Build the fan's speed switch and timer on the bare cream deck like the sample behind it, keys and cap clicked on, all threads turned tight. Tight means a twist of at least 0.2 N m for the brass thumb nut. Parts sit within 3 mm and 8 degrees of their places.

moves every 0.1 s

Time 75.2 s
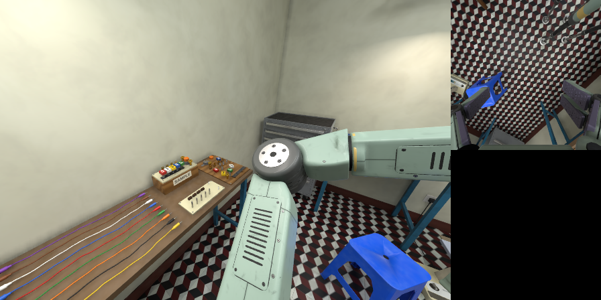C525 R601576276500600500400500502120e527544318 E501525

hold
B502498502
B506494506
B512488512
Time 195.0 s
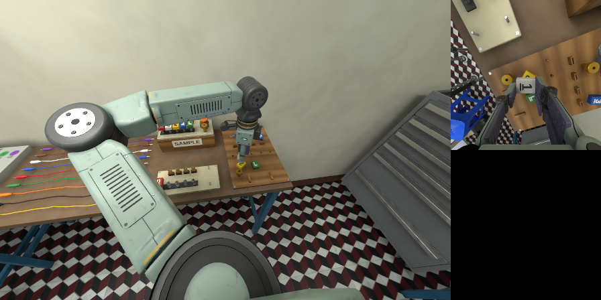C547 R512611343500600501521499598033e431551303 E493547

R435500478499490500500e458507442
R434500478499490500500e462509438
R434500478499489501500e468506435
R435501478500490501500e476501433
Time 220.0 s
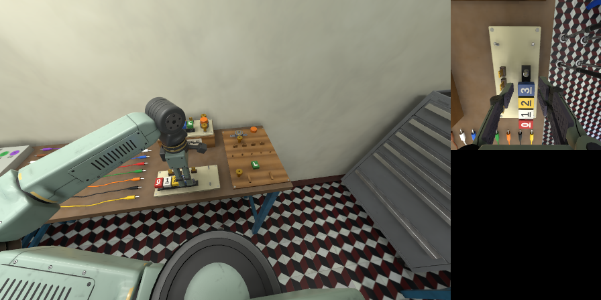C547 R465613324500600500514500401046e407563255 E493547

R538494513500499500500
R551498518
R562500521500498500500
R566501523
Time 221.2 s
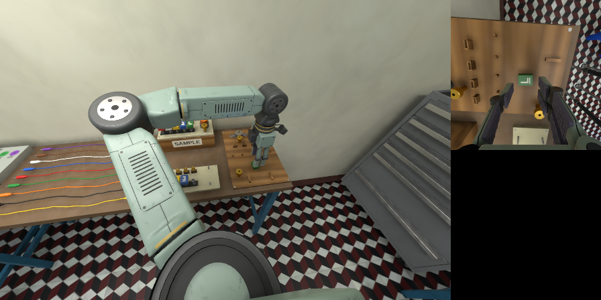C547 R531617346500600500520500402046e446551316 E493547

R504510502
R501504501
hold
hold
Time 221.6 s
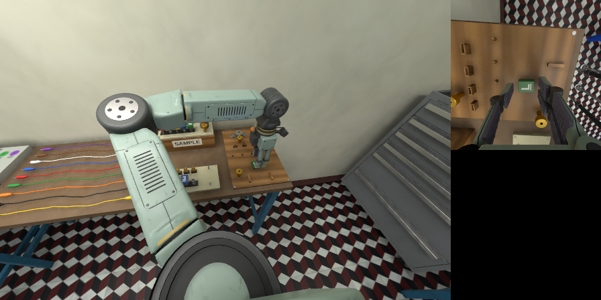C547 R532619347500600500520500402046e446552318 E493547

hold
R500502500500499500500
R500505499
R500510499
R500515500
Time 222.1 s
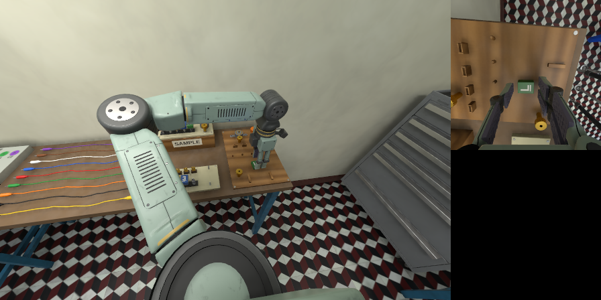C547 R532621347500600500521500402046e446553318 E493547

R500515501
R500511500
R500506500
hold
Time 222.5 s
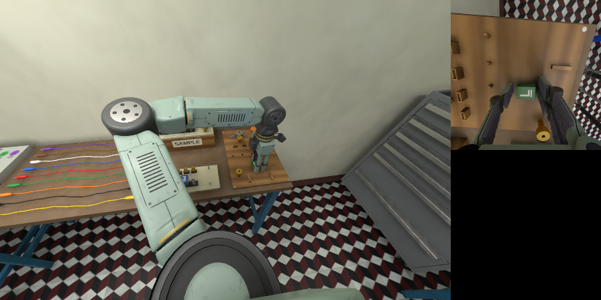C547 R532626347500600500521500402046e446555319 E493547

R500500500
hold
R500500500500500500476
R500500500
hold
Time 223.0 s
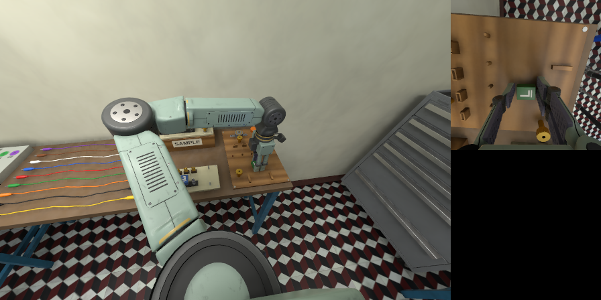C547 R532626347500600500521500402037e446555319 E493547

hold
hold
hold
hold
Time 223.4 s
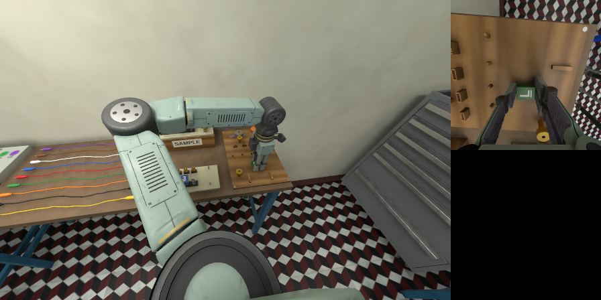C547 R532626347500600500521500402033e446555319 E493547

hold
hold
hold
R499493500
R497485499
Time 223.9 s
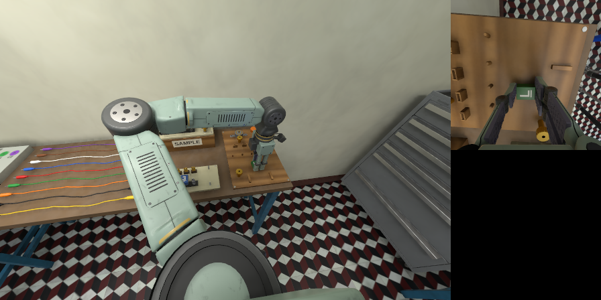C547 R532625347500600500521500402033e446555318 E493547

R487474495
R475469491499501500500
R458471485e465493467
R445479480499502500500e456500456
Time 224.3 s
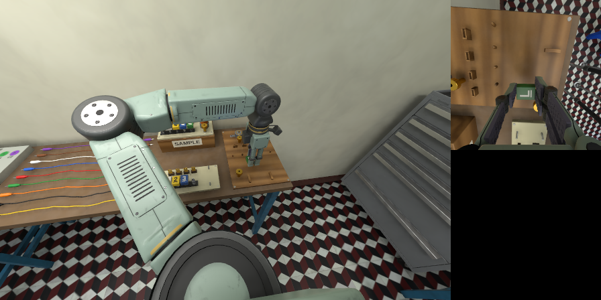C547 R522614343500600500520500402033e438551310 E493547

R436489477e452505447
R432496476500502501500e454510441
R433500476499502501500
R434501476499502501500
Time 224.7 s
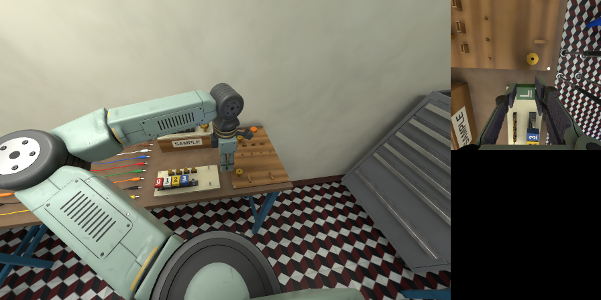C547 R496611334500600501517501401033e419554286 E493547

R437501477499502501500
R444501479499502501500
R460501485
R476502491
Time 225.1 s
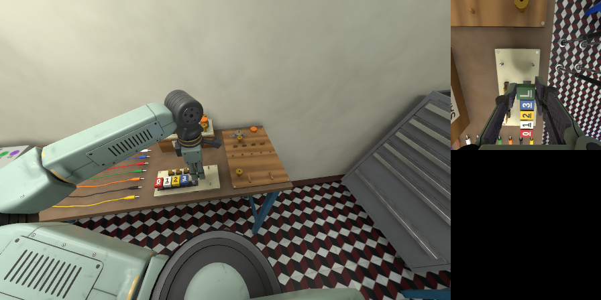C547 R473611326500600500515500401033e409561263 E493547

R489506496
R496508499500501500500
R500506500
hold
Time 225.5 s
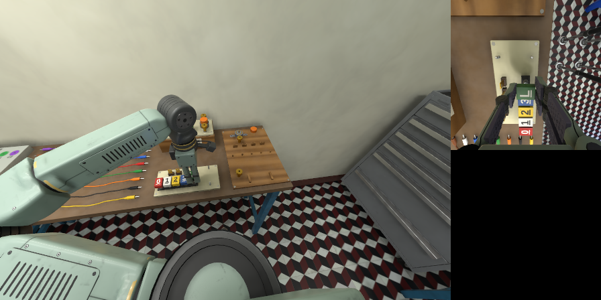C547 R470613325500600500514500401033e408562260 E493547

hold
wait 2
R500502501
R500503501
R500507501
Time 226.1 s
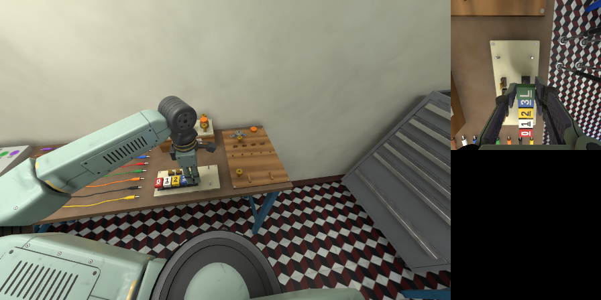C547 R470614325500600500514500401033e408563260 E493547

R500510500
R500510500
R500508500
R500508500
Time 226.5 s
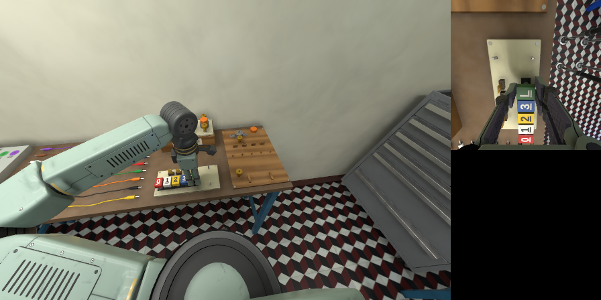C547 R471618325500600500514500401033e408564260 E493547

R500508500
R500512500
R500515500
R499515501
